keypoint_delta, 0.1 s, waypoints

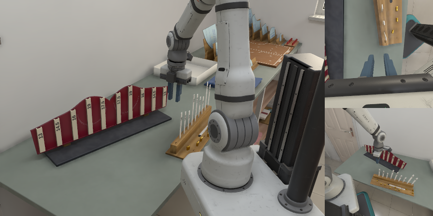R 67 528 1118, -1 100 -1, 86 0 -51, 22. Base. Camera 768, 2 46 89, 100 -4 0

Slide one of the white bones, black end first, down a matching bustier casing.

R513506525501500500503500504 B500500500
